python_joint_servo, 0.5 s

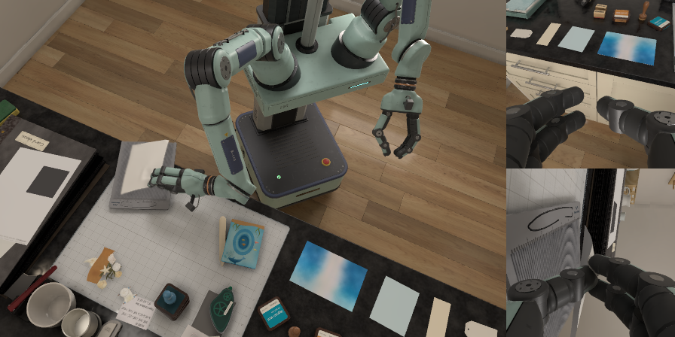R joints 35 39 7 108 127 -116 16, 361 -690 988, -51 -81 -29, -15 -25 96, 0, tips 0 -5 177, 15 7 179, -15 7 178. L joints -84 26 -64 133 130 10 -44, 558 1 1117, 67 -32 -67, -43 -90 0, 12, tips 0 18 177, 15 -17 178, -15 -17 178. Torso joints 533. Camera 961 -616 2149, -42 18 -89, 34 94 3
right.servo_j([0.606, 0.678, 0.122, 1.887, 2.221, -2.026, 0.279])
right.gripper.move(0.000)
right.move_thumb(0.000, -0.005, 0.177)
right.move_index(0.015, 0.007, 0.179)
right.move_middle(-0.015, 0.007, 0.178)
left.servo_j([-1.470, 0.457, -1.110, 2.318, 2.269, 0.167, -0.773])
left.gripper.move(0.012)
left.move_thumb(0.000, 0.018, 0.177)
left.move_index(0.015, -0.017, 0.178)
left.move_middle(-0.015, -0.017, 0.178)
torso.move(0.533)

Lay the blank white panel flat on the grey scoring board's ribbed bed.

right.servo_j([0.627, 0.678, 0.119, 1.892, 2.192, -2.006, 0.272])
right.move_thumb(0.000, 0.008, 0.170)
right.move_index(0.015, -0.005, 0.173)
right.move_middle(-0.015, -0.005, 0.173)
left.move_index(0.015, -0.016, 0.178)
